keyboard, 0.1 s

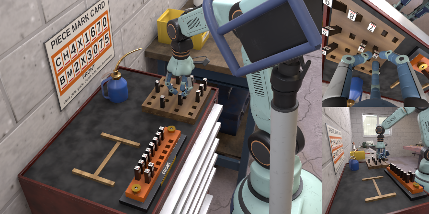R 53 839 1112, 0 100 0, -40 0 -92, 20, tips 0 -17 147, 16 9 146, -15 9 147. Base. Camera 933, -1 64 77, 100 2 0

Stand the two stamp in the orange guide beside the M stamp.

> f4 x10
